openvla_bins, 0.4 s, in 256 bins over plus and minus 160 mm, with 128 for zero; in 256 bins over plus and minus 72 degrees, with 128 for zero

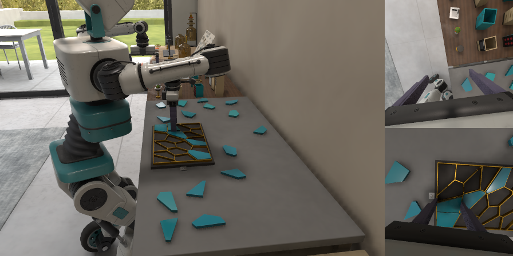R -82 -15 1212, 0 89 45, 3 45 -89, 73. L -264 -291 1529, 0 89 45, 99 -5 9, 128. Base. Camera 568, 0 -89 -45

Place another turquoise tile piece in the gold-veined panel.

128 128 128 128 128 128 175 128 128 128 128 128 128 255 128 128 128
